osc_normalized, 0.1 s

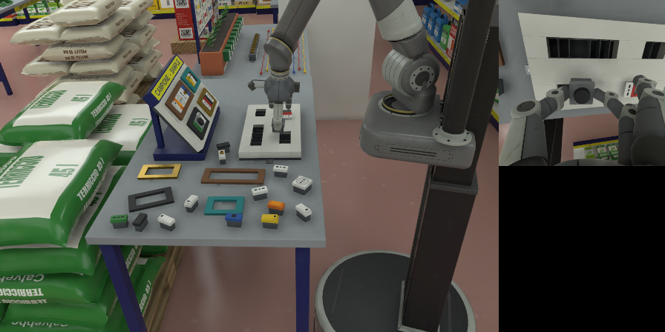R 462 -59 98, 10 -14 -99, 23 -96 15, 38, tips 0 -32 176, 30 98 175, 0 29 177, -30 98 175. Base. Camera 57 1186 773, 33 -77 -55, -94 -35 -7

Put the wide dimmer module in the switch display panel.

[-0.041, -0.006, -0.053, -0.007, -0.011, 0.019, 0.69, 0.000, 0.000, 0.000, 0.000, 0.000, 0.000, 0.000, 0.000, 0.000, 0.000, 0.000, 0.000, 0.000, 0.000, 0.000]
